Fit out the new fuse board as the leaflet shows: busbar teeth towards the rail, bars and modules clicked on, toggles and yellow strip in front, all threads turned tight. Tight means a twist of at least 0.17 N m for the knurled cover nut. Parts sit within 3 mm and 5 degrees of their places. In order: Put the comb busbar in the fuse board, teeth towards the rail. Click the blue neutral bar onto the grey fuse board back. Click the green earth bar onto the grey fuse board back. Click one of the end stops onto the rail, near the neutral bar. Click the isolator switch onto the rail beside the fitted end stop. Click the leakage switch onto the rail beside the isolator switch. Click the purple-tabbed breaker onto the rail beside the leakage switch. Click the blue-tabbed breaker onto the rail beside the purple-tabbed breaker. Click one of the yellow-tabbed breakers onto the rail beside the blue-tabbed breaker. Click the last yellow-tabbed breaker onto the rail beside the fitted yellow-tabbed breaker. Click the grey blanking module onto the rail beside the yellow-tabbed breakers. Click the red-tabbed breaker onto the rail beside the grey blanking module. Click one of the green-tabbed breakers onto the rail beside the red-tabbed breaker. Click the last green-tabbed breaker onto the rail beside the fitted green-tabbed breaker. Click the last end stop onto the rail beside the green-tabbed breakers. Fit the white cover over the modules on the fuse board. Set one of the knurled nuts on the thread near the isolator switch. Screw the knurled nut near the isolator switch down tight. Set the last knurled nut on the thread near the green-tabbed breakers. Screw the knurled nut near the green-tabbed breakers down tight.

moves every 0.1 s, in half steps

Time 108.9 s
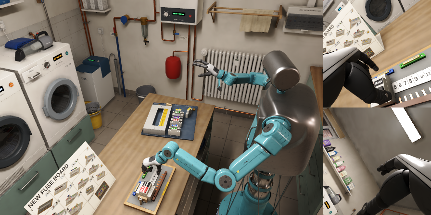C536 R558681608414522545466409479096t515488623i521606624m504606625e667712631 L486756462500600500600500494037t515489624i515417626m506458572e570726423

L562508591500446498500
L555518582500446500500m500499502
L545522567498456500500
L533520550498468500500
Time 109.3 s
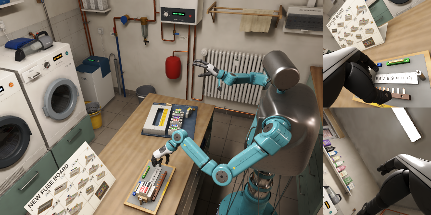C536 R558681608414522545465409479096t515488623i521606624m504606625e667712631 L497760478499600500596501529036t515489624i515418626m506457574e572734436

L517512526500482500500
L507504509
hold
hold
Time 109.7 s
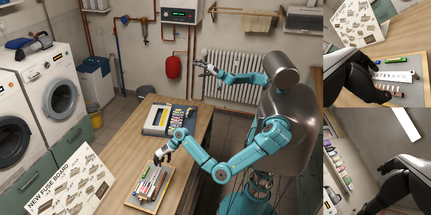C536 R558681608414522545466409479096t515488623i521606624m504606625e667712631 L498761480499600500594501534036t515489624i515418626m506457574e573735440

B500499499
B501496492
B503489480
B505481465
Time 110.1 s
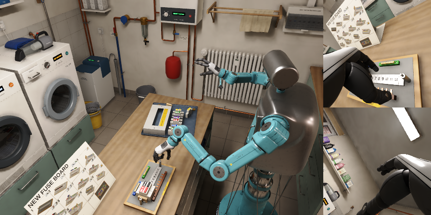C536 R563680614416522549465409480096t515488623i521606624m504606625e671712633 L498761489500600500595500530036t515489624i515418626m506457574e571735444

B506474452
B506468441
B507464434
B508462430
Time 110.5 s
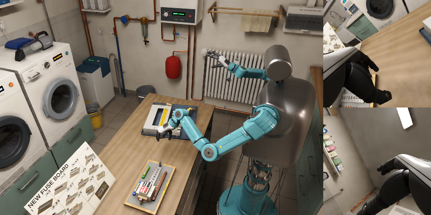C536 R589681646426522564462409487096t515488623i521606624m504606625e696712642 L502761535500600500599500511036t515489624i515418626m506457574e565735474

B508462429
B507463431
L500500498 B507465436
B506470444
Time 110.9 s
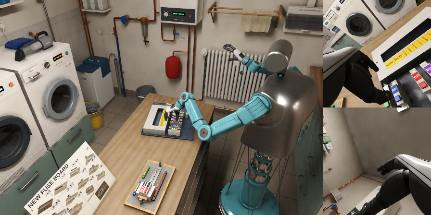C536 R624681673441522577460409495096t515488623i521606624m504606625e728712648 L515761583500600500600500491036t515489624i515418626m506457574e565735511

B505476455
B504483468
B502491483
hold
